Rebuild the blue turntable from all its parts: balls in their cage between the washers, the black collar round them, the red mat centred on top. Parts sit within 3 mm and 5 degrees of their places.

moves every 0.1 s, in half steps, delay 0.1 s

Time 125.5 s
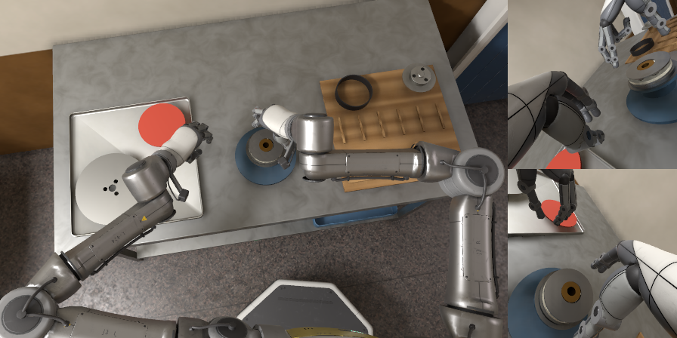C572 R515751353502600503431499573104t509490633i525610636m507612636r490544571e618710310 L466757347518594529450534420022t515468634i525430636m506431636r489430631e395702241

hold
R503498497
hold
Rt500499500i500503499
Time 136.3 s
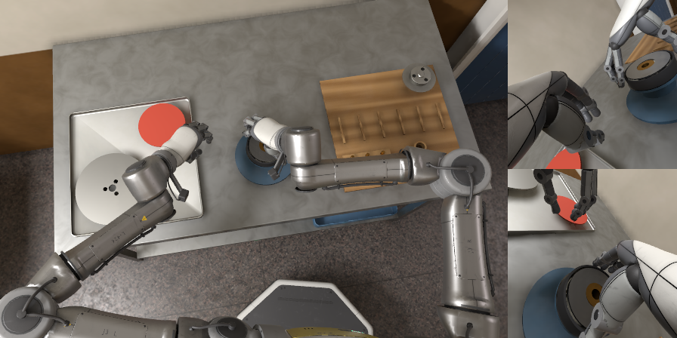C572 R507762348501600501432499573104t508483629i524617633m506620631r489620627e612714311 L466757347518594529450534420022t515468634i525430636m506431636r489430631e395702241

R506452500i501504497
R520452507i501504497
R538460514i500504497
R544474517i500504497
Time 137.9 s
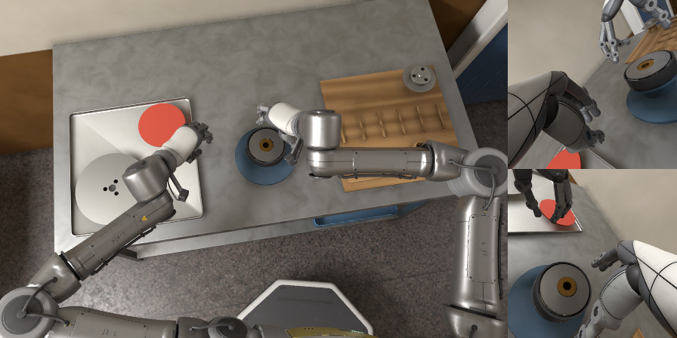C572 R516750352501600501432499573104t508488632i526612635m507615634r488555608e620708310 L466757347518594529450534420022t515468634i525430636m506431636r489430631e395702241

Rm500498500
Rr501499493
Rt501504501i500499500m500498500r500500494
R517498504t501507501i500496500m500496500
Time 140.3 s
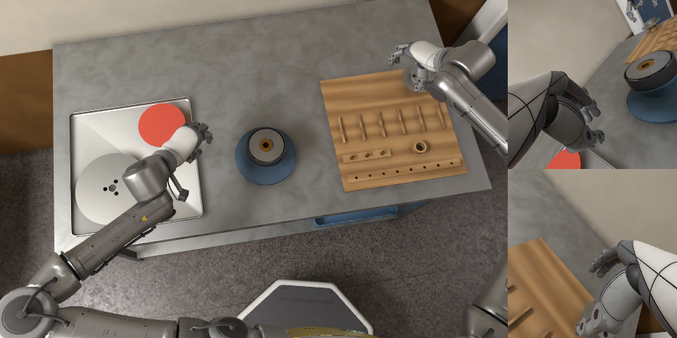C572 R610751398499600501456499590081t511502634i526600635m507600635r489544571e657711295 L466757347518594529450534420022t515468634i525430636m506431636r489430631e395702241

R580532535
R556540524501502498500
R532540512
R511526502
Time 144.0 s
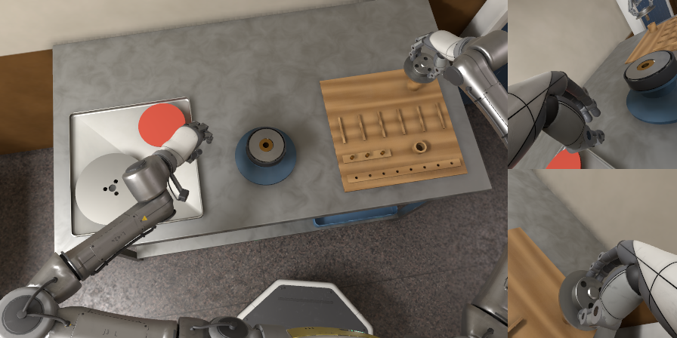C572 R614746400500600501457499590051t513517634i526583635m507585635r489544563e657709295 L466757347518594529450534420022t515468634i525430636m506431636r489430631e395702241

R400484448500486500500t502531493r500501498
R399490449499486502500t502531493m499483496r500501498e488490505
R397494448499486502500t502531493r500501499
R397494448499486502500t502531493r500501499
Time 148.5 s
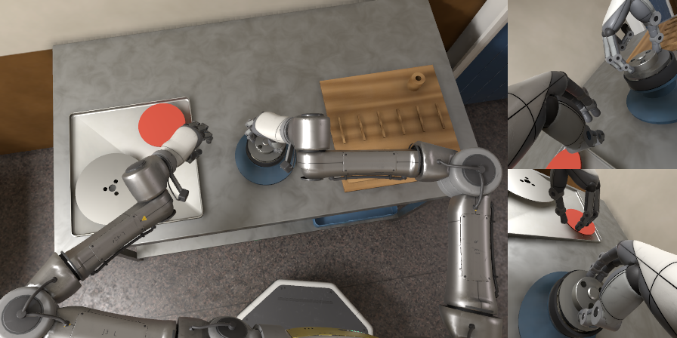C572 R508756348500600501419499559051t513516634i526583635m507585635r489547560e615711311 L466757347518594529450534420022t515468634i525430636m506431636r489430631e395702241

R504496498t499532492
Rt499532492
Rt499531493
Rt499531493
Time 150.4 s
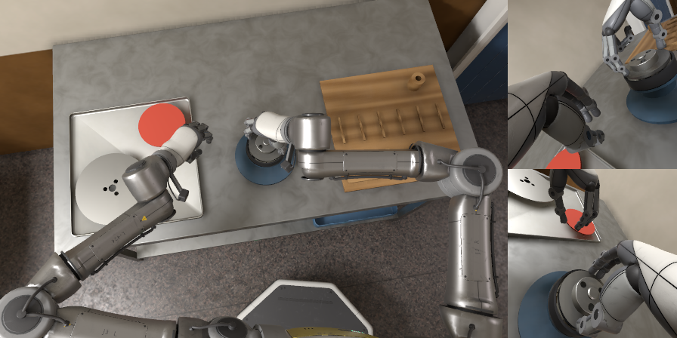C572 R508756349500600501419499559075t511505634i525596636m507596636r489543569e616711311 L466757347518594529450534420022t515468634i525430636m506431636r489430631e395702241

R503474497r500500501
R511456496r500500501
R527444497
R544448496
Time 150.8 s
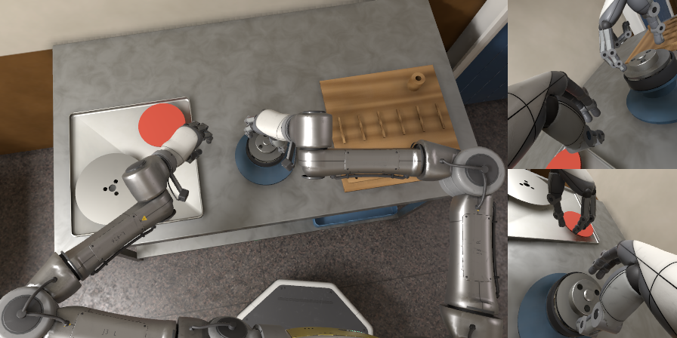C572 R510750348500600501419499559074t511506634i525596636m507596636r489543571e618706310 L465757347518594529450534420022t515468634i525430636m506431636r489430631e395702241

R551466496
R542486494
R521496497
R507498498
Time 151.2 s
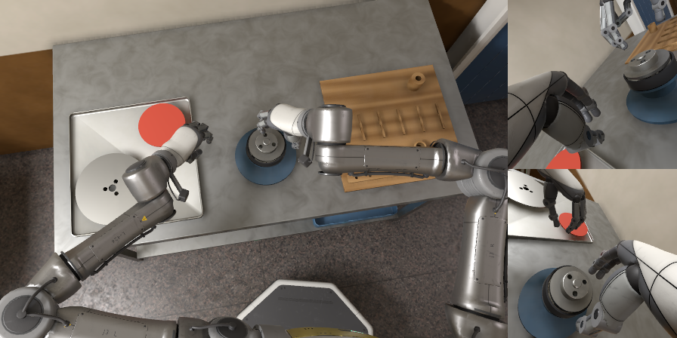C572 R518744348499600502419499559074t511506634i525596636m507596636r489543571e625705308 L466757347518594529450534420022t515468634i525430636m506431636r489430631e395702241

hold
hold
Ri500501500m499498499
Rt499496501i498505501m499486496
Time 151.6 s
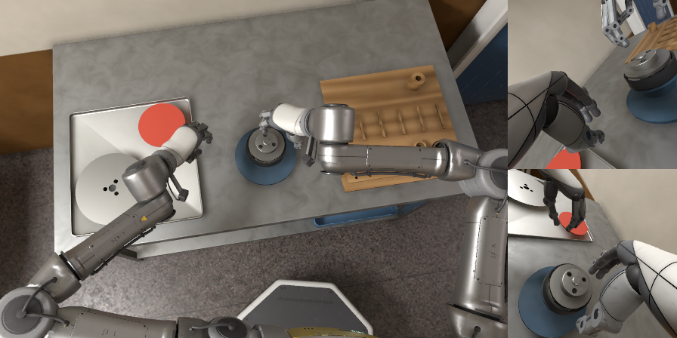C572 R518744348500600501419499559074t511506634i525596636m507596636r489543571e625705308 L465757347518594529450534420022t515468634i525430636m506431636r489430631e395702241

Rt498490501i494510501m498463479
Rt498487500i494510500m499457459
Rt498489499i493510498m501468456
Rm501487471
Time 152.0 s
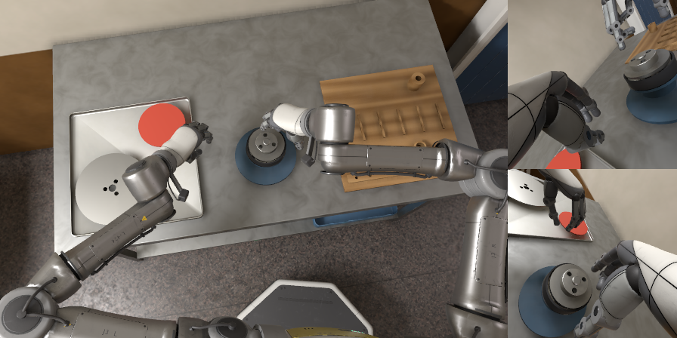C572 R518744348500600501419499559070t509494634i520607636m505553604r489543571e625704308 L466757347518594529450534420022t515468634i525430636m506431636r489430631e395702241

Rt500497499
Rm500499494
Rm500500495
hold
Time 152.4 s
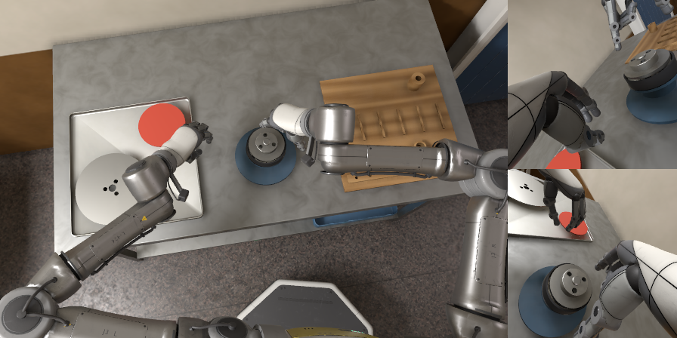C572 R518744348500600501419499559073t509490633i516612634m506546583r489543571e624704308 L466757347518594529450534420022t515468634i525430636m506431636r489430631e395702241

hold
R514500496t501505501i500494501
R527502497t501508501i500490501
R537504497t502510501i500488501
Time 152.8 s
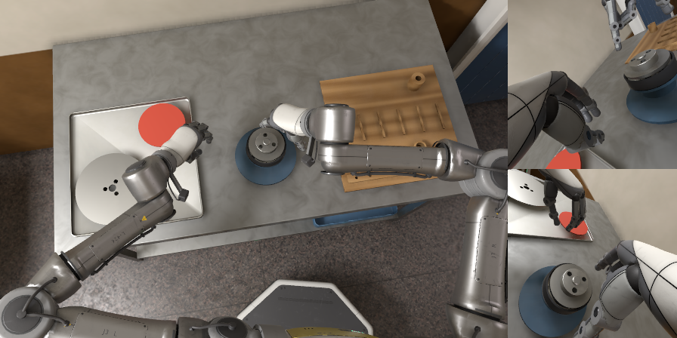C572 R520744348500600501419499559068t509493634i516608635m506547580r489543571e627705308 L465757347518594529450534420022t515468634i525430636m506431636r489430631e395702241

R540506497t502510500i500490500e531502492
R546508495t502510500i500490500e539502489
R553508493t502510500i500490500
R561508494t502510500i500489500
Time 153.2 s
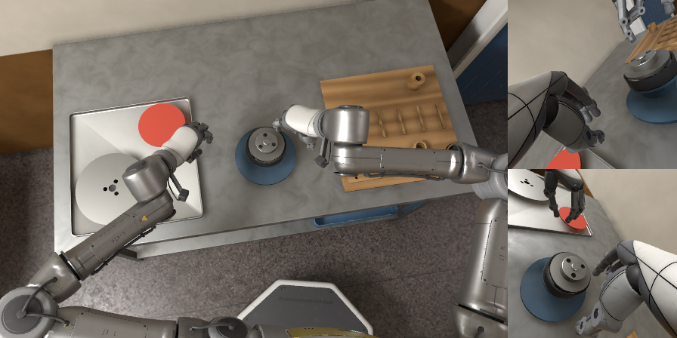C572 R528746348500600501419499559048t511506634i516594635m506547580r489543571e636706305 L465757347518594529450534420022t515468634i525430636m506431636r489430631e395702241

R562508496t502510500i500489500
R565510495498500499500t502510500i500489500
R565512495t502509500i500489500
R565512495t501508500i500493500
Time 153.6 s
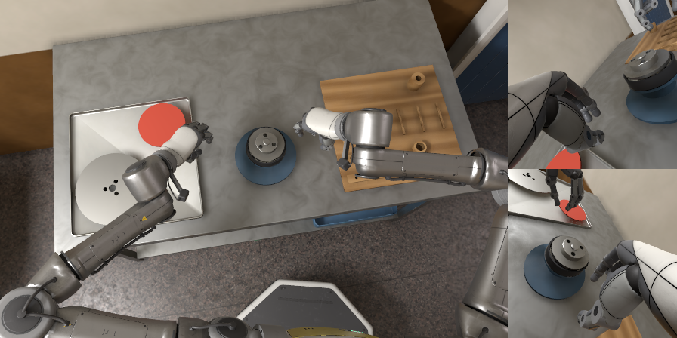C572 R541748347500600501419499559029t513518634i516580636m506547580r489543571e647708301 L466757347518594529450534420022t515468634i525430636m506431636r489430631e395702241

R565514495t501507500i500495500
R563516494t500501500i500499500
R563520494t500505499i501490498m500501499r500500499e546508471
R559526496497502500500t500499500i500498500m500501500r501500500e543510471
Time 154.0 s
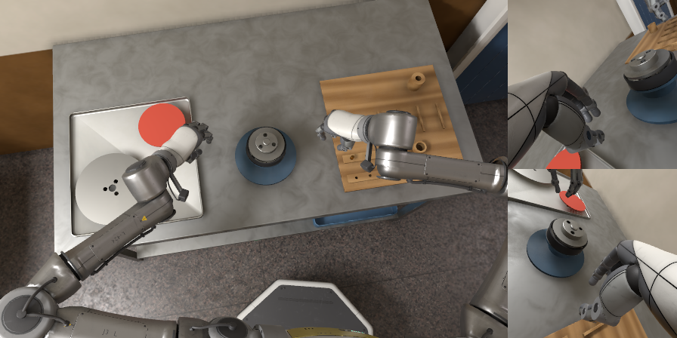C572 R553751346500600501419499559020t514525634i517575636m506546580r489543571e655710296 L466757347518594529450534420022t515468634i525430636m506431636r489430631e395702241

R556534496t500503500i499499500r500500501
R549538495t500504500i500498500r499500500
R544540496t501515497i501486496m500500497r499500497
R535544496t500501500i499500500m500499500r500500499
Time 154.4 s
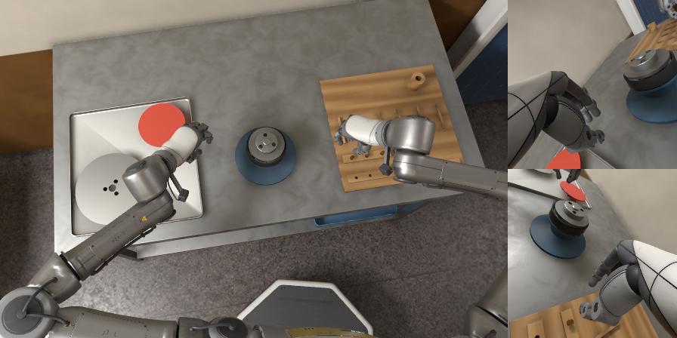C572 R565759346500600500420500560014t515529634i517570635m506547580r489543571e665714289 L466757347518594529450534420022t515468634i525430636m506431636r489430631e395702241

R527546497t500498501i499505501m500500501r501500501
R518544497m500500502
R513536498r500500501
R507530498
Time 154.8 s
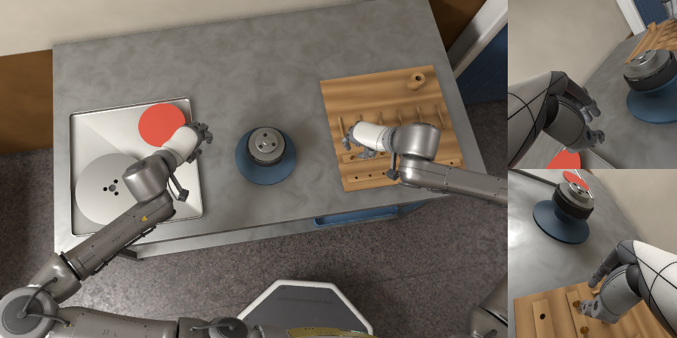C572 R570769346500600500420500560014t515529634i516571635m507547580r490543571e668720287 L466757347518594529450534420022t515468634i525430636m506431636r489430631e395702241

R505526497
R504516498
hold
hold
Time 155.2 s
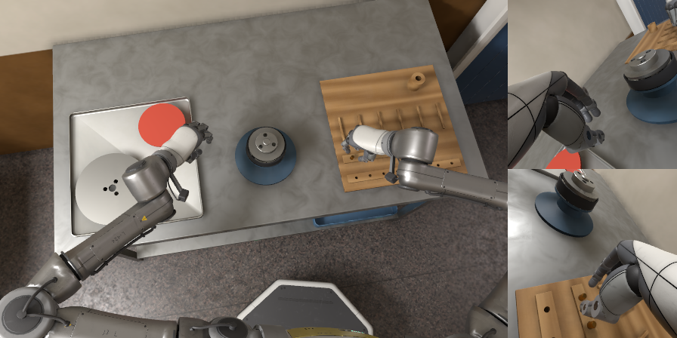C572 R571773346500600500420500560014t515529634i516571635m507547580r489543571e669722287 L466757347518594529450534420022t515468634i525430636m506431636r489430631e395702241

hold
R501510498t501505500i500497500
R501522498t501506500i500496500
R501520498t501506500i500496500
R501510498t501505500i500496500
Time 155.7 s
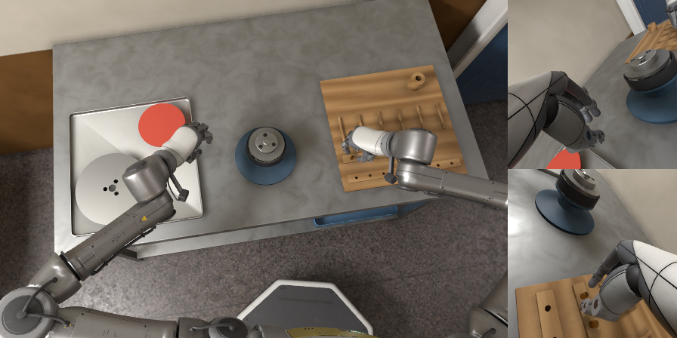C572 R571776346500600500420500560008t516534634i517569635m507547580r489543571e669724287 L466757347518594529450534420022t515468634i525430636m506431636r489430631e395702241

Rt501504500i500496500
Rt501504500i501495500
Rt501504500i501495500
Rt501504500i501495500
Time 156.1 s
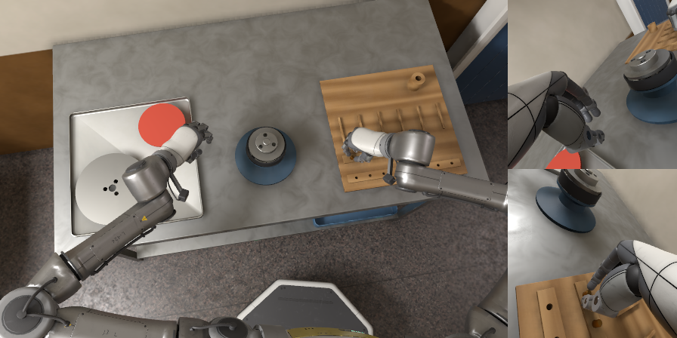C572 R571777346500600500420500560001t517539634i517564636m507547580r489543571e669725287 L466757347518594529450534420022t515468634i525430636m506431636r489430631e395702241

Rt500501500i500499500
Rt500505498i500495498m500500499r500500499
R501500498t501510496i501491496m500500496r500500497
R501498498t501510496
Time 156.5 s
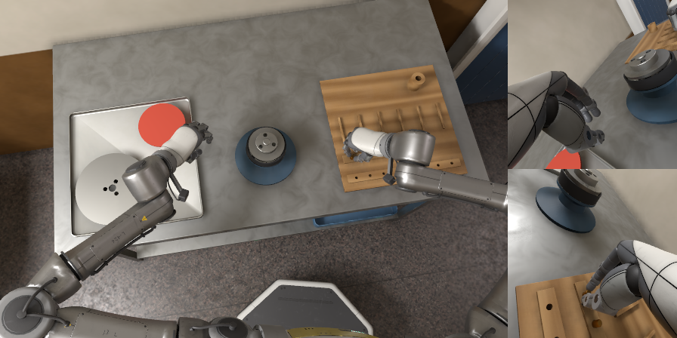C572 R571777346500600500420500560000t517540634i517562635m507547580r489543571e669725287 L466757347518594529450534420022t515468634i525430636m506431636r489430631e395702241

R500484497t501510497i502491497m500500497r500500497
R500466497500504500500t501510497m500500497r500500497
R494446498500512500500t500508498i501492498m500500497r500500497e492468506
R486432498500522500500t501508498m500500497r500500497e484462512
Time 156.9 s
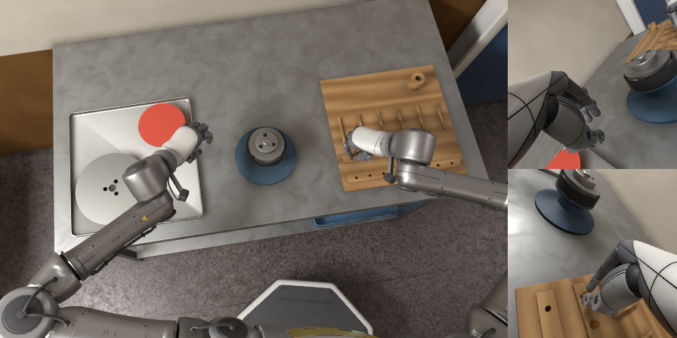C572 R571773346500600500421500561000t517541634i518562635m507547575r489543567e668721287 L466757347518594529450534420022t515468634i525430636m506431636r489430631e395702241

R469424499501530498500t501508498i501491497m500500497r500501497e473458522
R450430499500534500500t501510497i502490497m500500497r500501497
R439442500500536500500t501510497m500500497r500501497
R433454500500536500500t500510497i501491497m500500497
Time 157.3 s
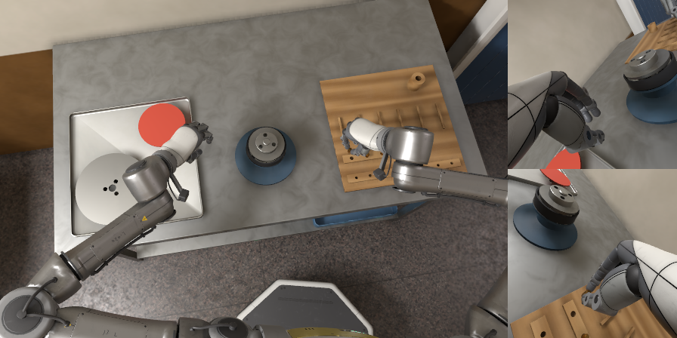C572 R563758346500600500436500577000t517540634i518562635m507548571r489544563e660713293 L466757347518594529450534420022t515468634i525430636m506431636r489430631e395702241

R432466499501536498500t501510497m500500497r500501498
R431472501501536498500
R429478499502536501500
R428482501502536501500t501510497m500501499r500501499
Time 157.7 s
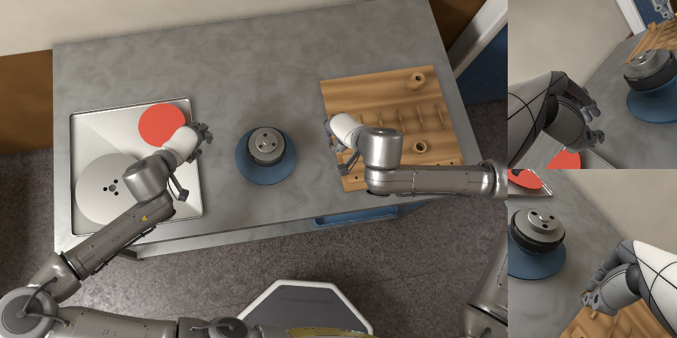C572 R548752347500600499459501591000t517540634i517562635m507548568r489545561e644709302 L466757347518594529450534420022t515468634i525430636m506431636r489430631e395702241

R426484500501536498500t501510497
R423484500501536498500t501510497e394474530
R418482500501534498500t501510497e390470523
R415482500502534501500t501510497
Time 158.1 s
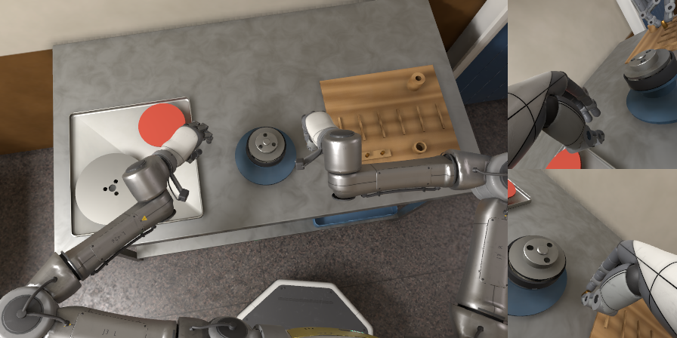C572 R532749347500600500484500599000t517540634i517562635m507549568r489546560e623704309 L466757347518594529450534420022t515468634i525430636m506431636r489430631e395702241

R418486500502530501500t501510497
R428496501503524500500t500510497
R453508499501514498500t500510497
R476516497t500510497
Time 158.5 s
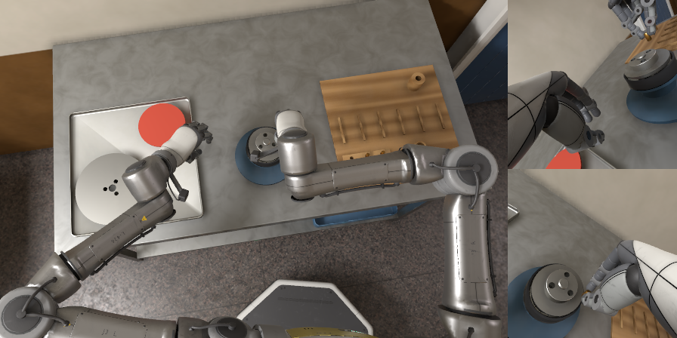C572 R516747348500600500504500600000t517540634i517562635m507549568r489546560e603702310 L465757347518594529450534420022t515468634i525430636m506431636r489430631e395702241

R494512498t500510497
Rt500510497
Rt500510497
R500498497t500510497
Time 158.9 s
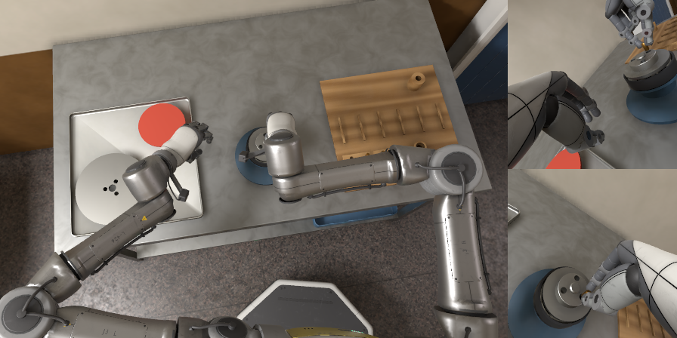C572 R514749348501600500505500600000t517540634i517562635m507549568r489546560e602703310 L466757347518594529450534420022t515468634i525430636m506431636r489430631e395702241

Rt500510497
Rt500510497
Rt500510497
R503500497t500510497
R503502497t500510497
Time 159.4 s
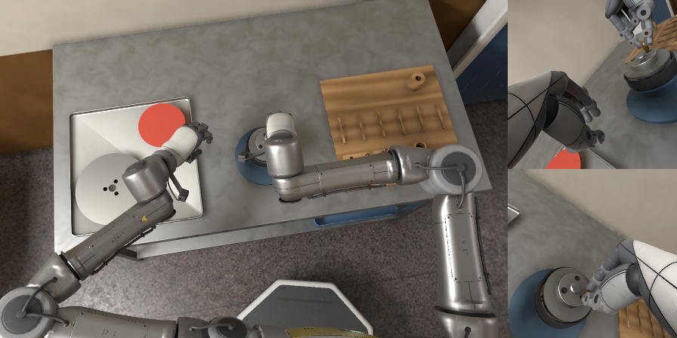C572 R514749348500600500505500600000t517540634i517562635m507549568r489546560e602704311 L466757347518594529450534420022t515468634i525430636m506431636r489430631e395702241

R503504497t500510497
R501504498t500510497
R501506498t500510497
R503506497t500510497
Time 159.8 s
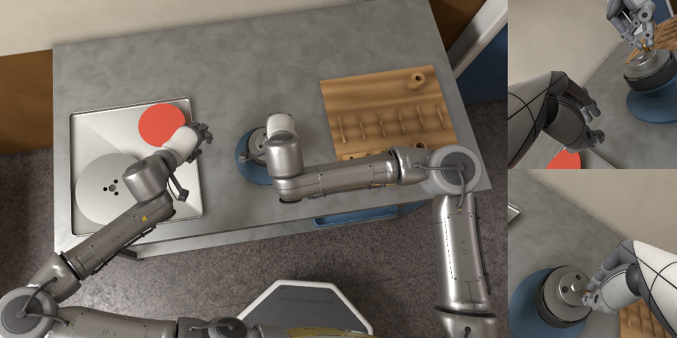C572 R514751348501600500505500600000t517540634i517562635m507549568r489546560e602704311 L466757347518594529450534420022t515468634i525430636m506431636r489430631e395702241

R503504497t500510497
R501502498t500510497
Rt500510497
Rt500510497
